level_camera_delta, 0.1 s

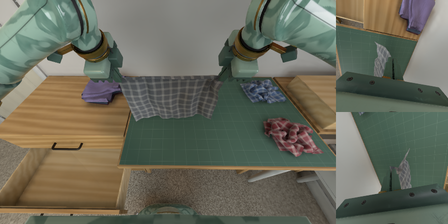R 174 241 335, 0 90 43, -1 43 -90, 2. L -161 246 335, 1 91 42, 1 -42 91, 2. Base. Head 0 52. Camera 1324, 0 78 62, 100 0 0

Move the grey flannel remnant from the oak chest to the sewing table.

R500500499500500500501 L499500500500500500501 B506492500 E500500
